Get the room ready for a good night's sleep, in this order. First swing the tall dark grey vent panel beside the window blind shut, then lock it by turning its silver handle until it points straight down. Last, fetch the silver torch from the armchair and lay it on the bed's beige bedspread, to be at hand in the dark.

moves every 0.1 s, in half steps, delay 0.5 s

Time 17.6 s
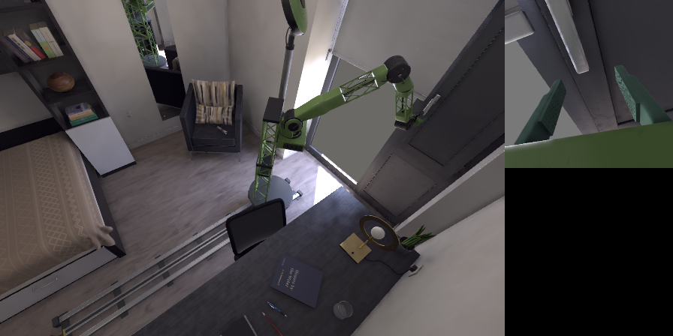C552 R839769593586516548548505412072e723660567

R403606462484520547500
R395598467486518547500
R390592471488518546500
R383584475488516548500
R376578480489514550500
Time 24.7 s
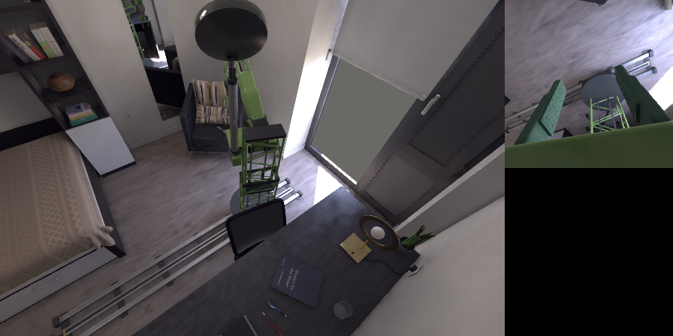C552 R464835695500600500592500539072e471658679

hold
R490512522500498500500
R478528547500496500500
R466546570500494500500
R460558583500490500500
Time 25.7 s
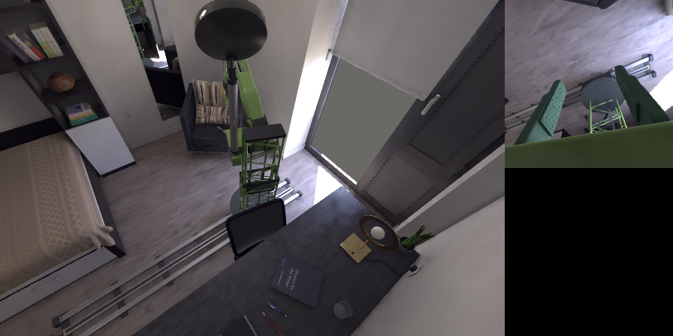C552 R459842706500600500591500542072e467668686

R461594580500484500500
R464598577503484501500
R467602572503486501500
R467606567503486501500
R468610563503486501500
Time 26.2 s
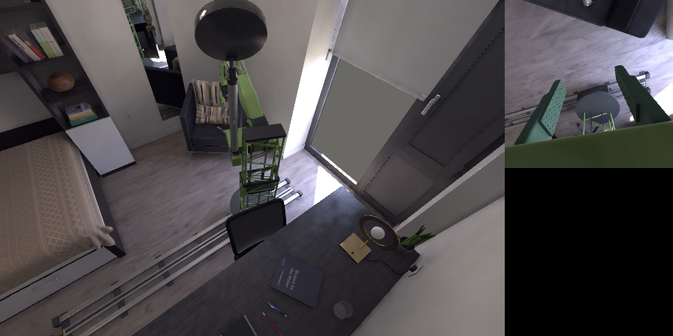C552 R447863730500600499585500553072e461692700

R472612557502488499500
R475616552502490499500
R476618548501492502500
R479620545
R481622540503498501500
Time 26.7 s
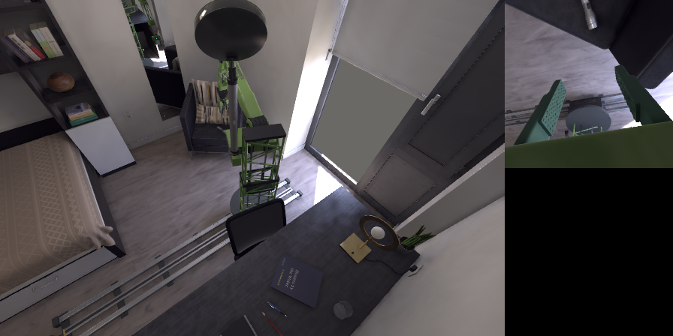C552 R439887747500600499577500563072e456716709

R481622533
R484618528
R488610523
R490596516
R493582511
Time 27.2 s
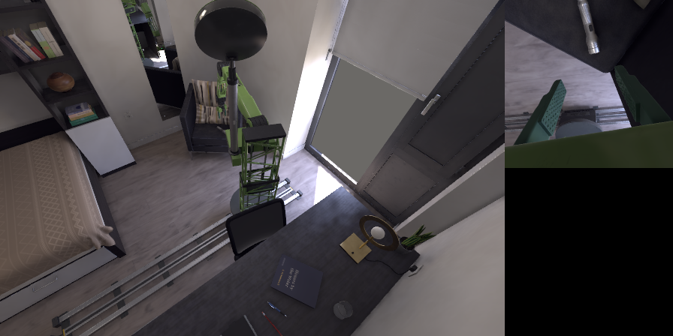C552 R433918761500600499572501569072e453750716

R494564508
R497548503
R498524501
R500508500500500500500
hold
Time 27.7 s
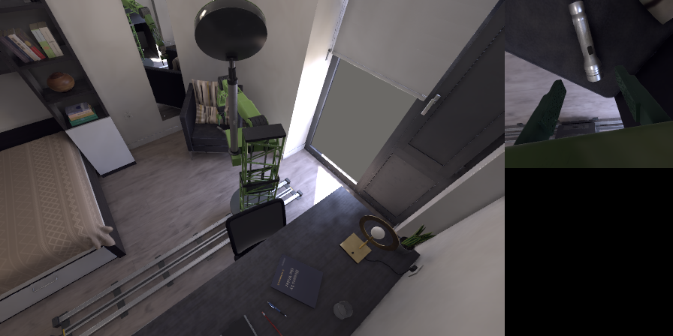C552 R429947768500600499572500570072e452783717

hold
R489516510
R477532520500498500500
R474550523
R476556523500498500500
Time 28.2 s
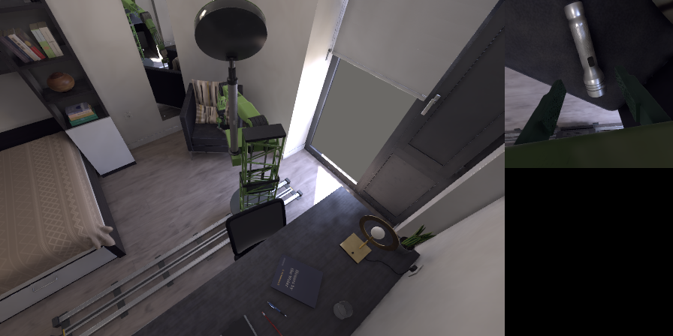C552 R428958769500600500572500570072e453795716

R484558516
R490554509
R497540505
R499530503
hold
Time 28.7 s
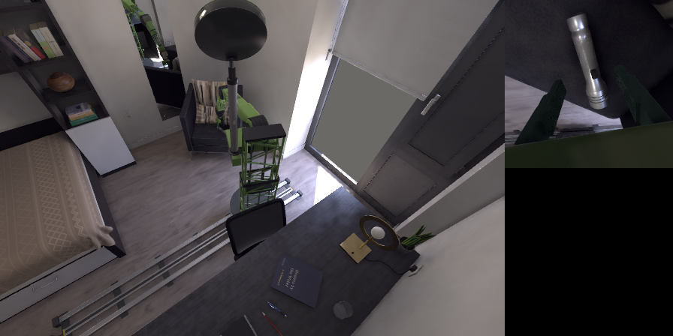C552 R424964773500600499571500570072e452805713

R500506500
R500500500
hold
R500498500502500499460
R500500500500500500460
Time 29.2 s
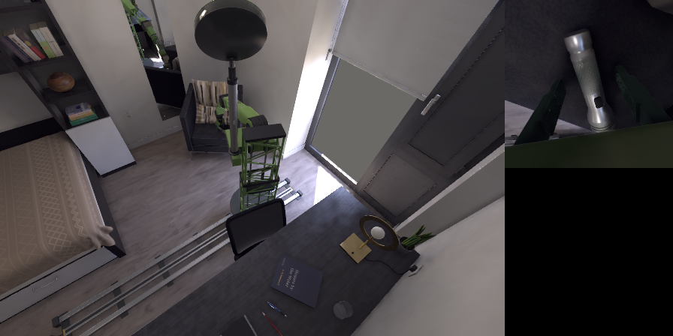C552 R422977775500600499571500571072e453825709

R500500500500500500460
R502502499500500500460
R500498500500500500460
R500500500500500500469
R500496500
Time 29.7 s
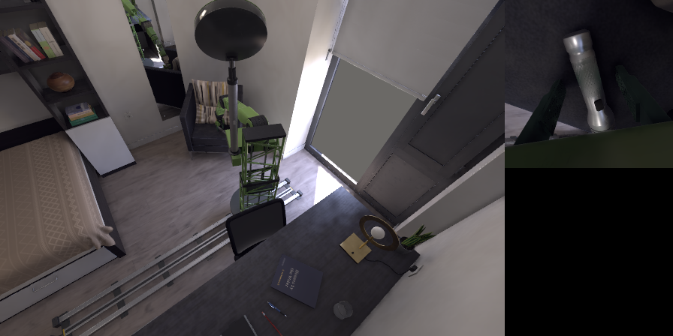C552 R422977775500600500571500571070e453824709

R500476500
R500450500
R500418500
R500394500
R501378497
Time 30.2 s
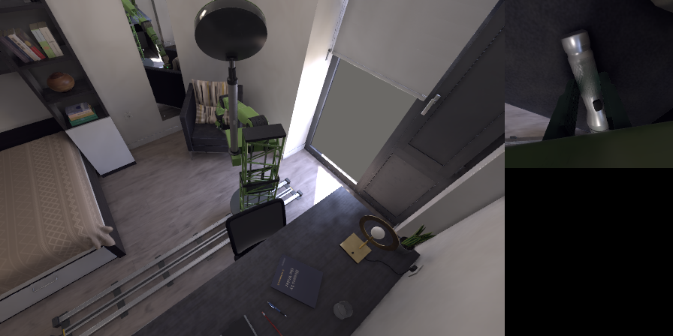C552 R422977775500600500571500571029e453824709

R503372495
R502370493
R504370492
R505370490
R506372487
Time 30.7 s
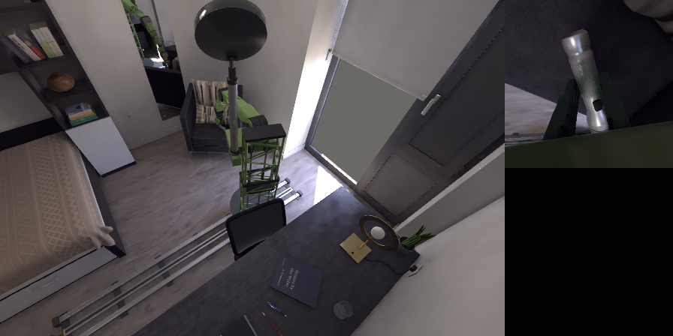C552 R422958775500600501571500571029e451797714

R506374485
R508380485
R508392485
R508408485
R506426487
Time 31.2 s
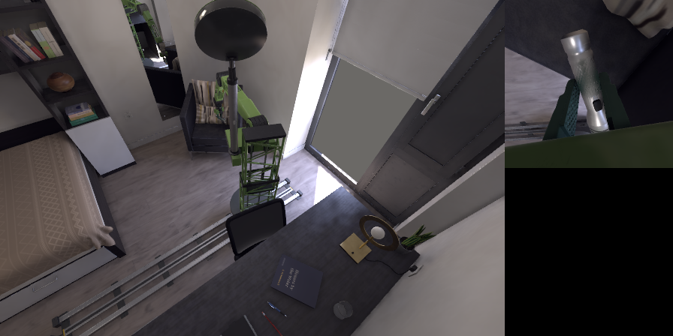C552 R423924773500600501571500571029e450760716

R505442490
R502466493
hold
R500500500
hold
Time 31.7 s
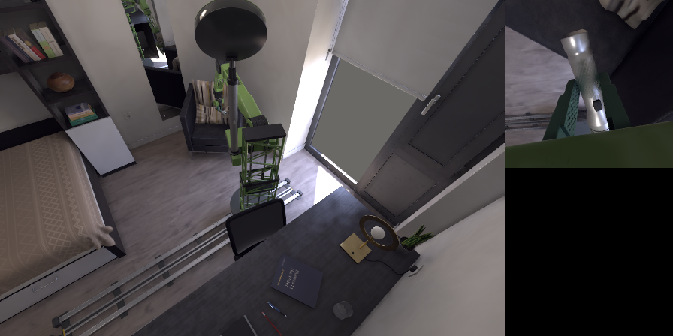C552 R425896769500600500571500571029e452734712

hold
hold
B500501501
B499504503
B497508507
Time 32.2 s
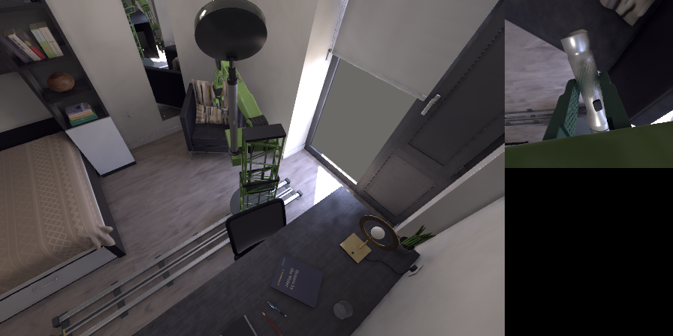C552 R425891768500600500571500571029e452730711

B495512511
B493516515
B492521518
B491526521
B489530525
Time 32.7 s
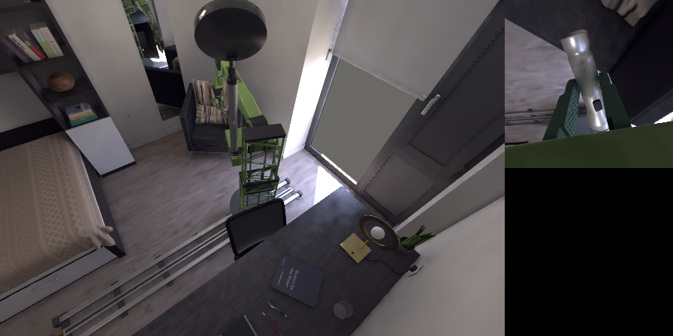C552 R422891766500600500570500571029e449730710

B488533529
B488538532
B488542534
B487547537
B487551540
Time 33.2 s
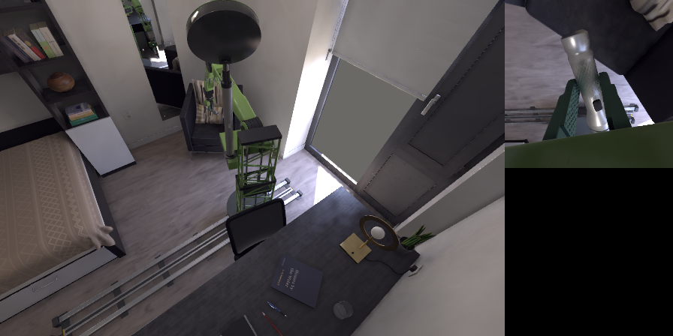C552 R396891751500600500565500576029e427730696

B488555542
B490558544
B491561546
B492565548
B495568549
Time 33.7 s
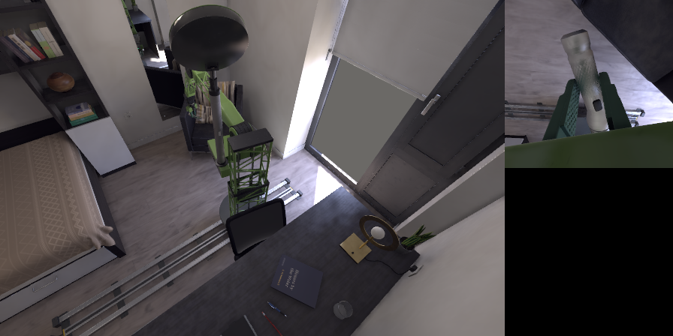C552 R355891723500600500556500583029e397730676

B497569550
B499571551
B503572552
B506573552
B508572552
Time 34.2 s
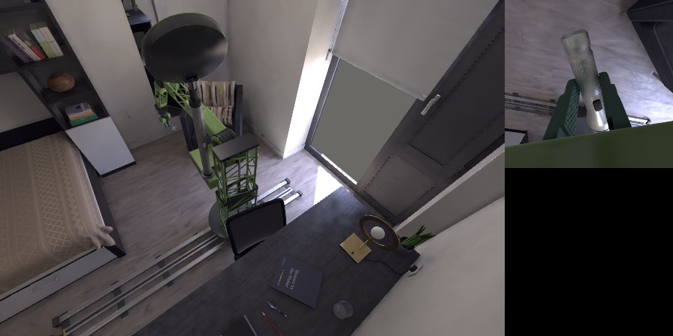C552 R290890671500600500539500592029e336730628

B510571552
B513570552
B516568550
B518566549
B519563548
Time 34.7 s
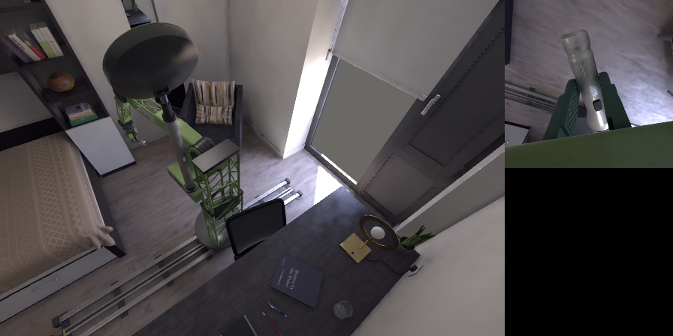C552 R230891611500600500521500598029e283730578

B521560547
B522556545
B523552543
B523548540
B522544538
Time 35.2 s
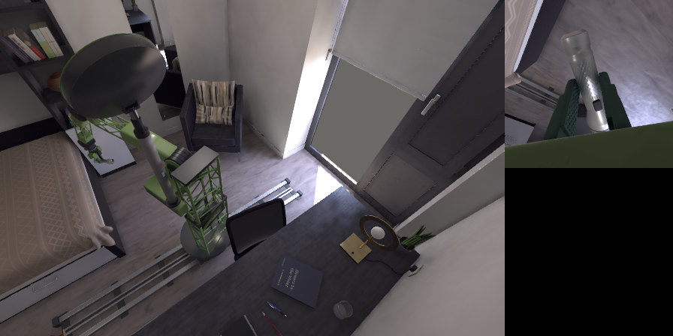C552 R180891548500600500502500600029e238730526

B522540535
B521535532
B520531529
B518527526
B516524523
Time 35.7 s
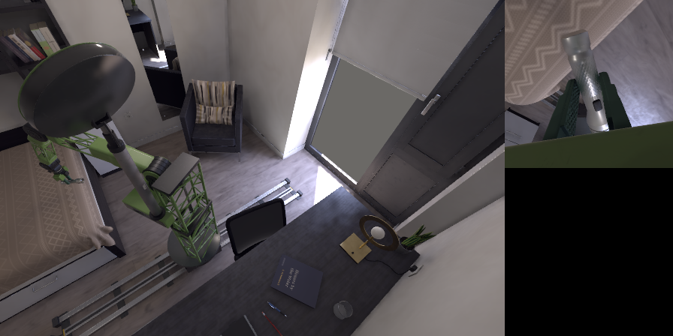C552 R144891494500600500486500599029e205730481

B513520519
B511515515
B509511511
B506508508
B503504505
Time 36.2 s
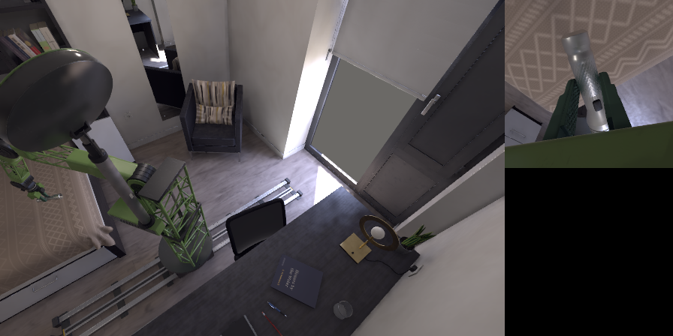C552 R124891457500600500476500597029e187730451

hold
hold
hold
hold
R484516501
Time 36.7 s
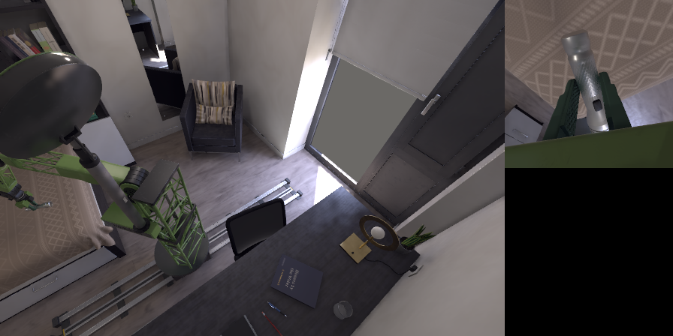C552 R118891443500600500472500596029e180730439

R463534502
R446556503
R440568503
R444578502
R450582502
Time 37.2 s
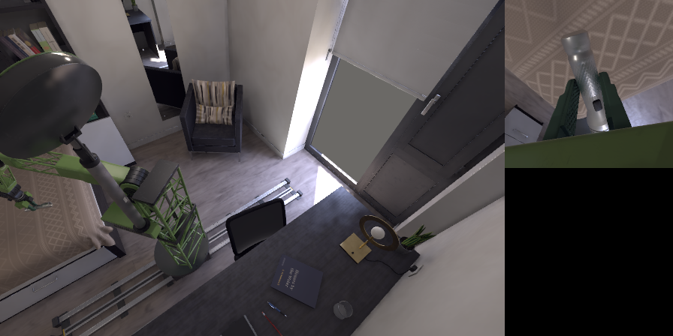C552 R117891444500600500472500596029e180731440

R463576502
R475568502
R487556500
R494544500
R498530501
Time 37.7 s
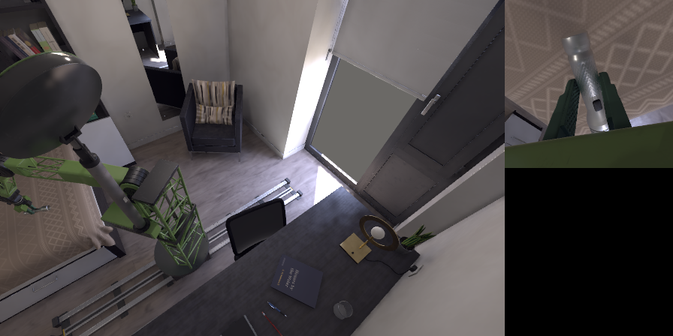C552 R104908444501600500472500596029e176751440

R500520500
R500512500
R500508500
hold
hold
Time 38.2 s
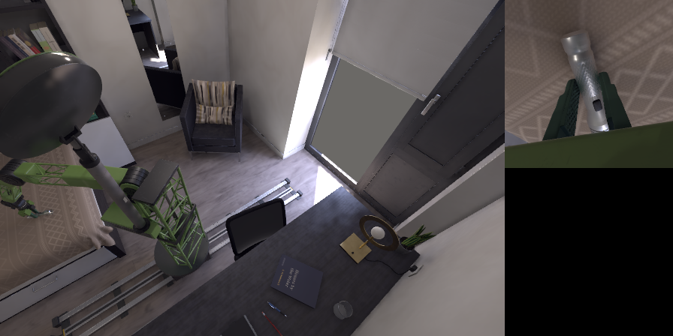C552 R099924445500600500472500596029e175774440

hold
R502502499500500500540
R500502500500500500540
R500502500500500500540
R500500500500500500533
hold
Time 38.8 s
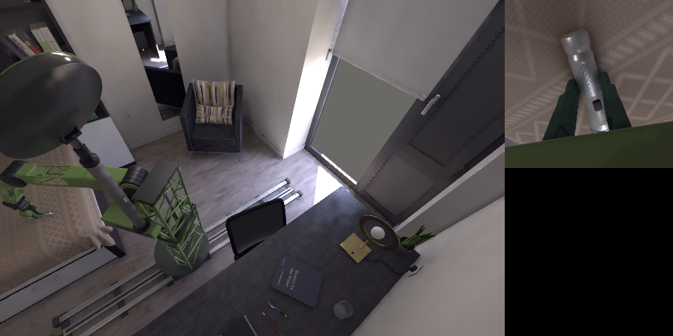C552 R099926445500600500472500596029e175776440

hold
R501488502
R503466501
R504438501
R509418503
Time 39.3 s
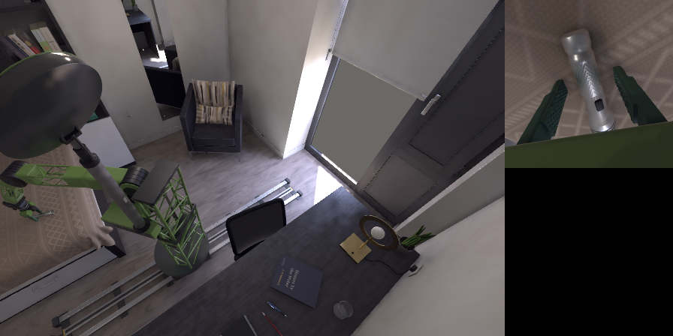C552 R099926445500600500472500596073e175776440

R517404507
R528400508
R535408510
R539424510
R538440513
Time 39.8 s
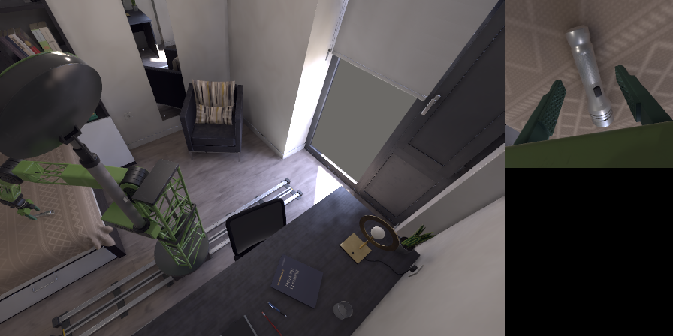C552 R100915445500600500472500596073e175764440

R535454510
R525470506
R511488503
hold
hold
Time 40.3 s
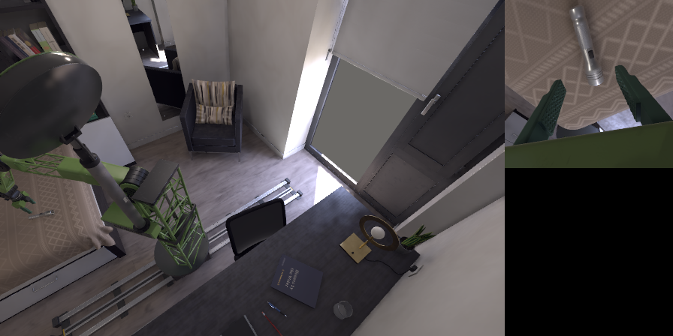C552 R108894447500600500472500596073e178741442

hold
hold
hold
hold
hold
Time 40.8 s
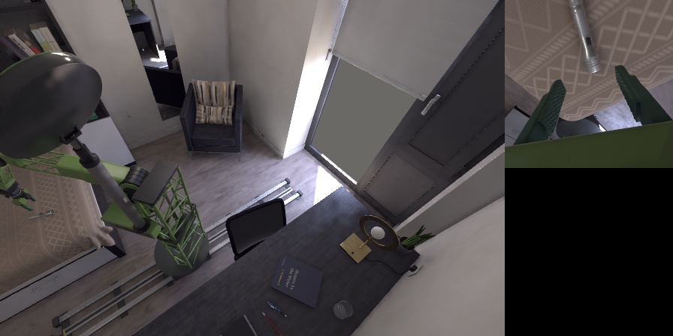C552 R112889448500600500472500596073e180732443

hold
hold
hold
hold
hold
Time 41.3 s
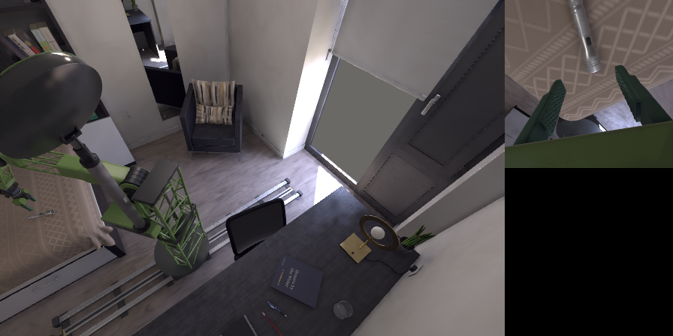C552 R112889448500600500472500596073e180732443

hold
hold
hold
hold
hold
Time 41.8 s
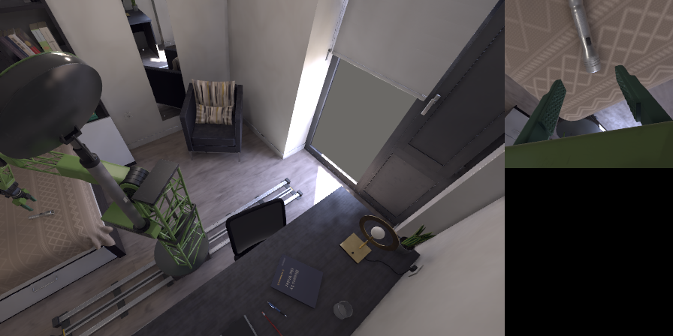C552 R112889448500600500472500596073e180732443

done
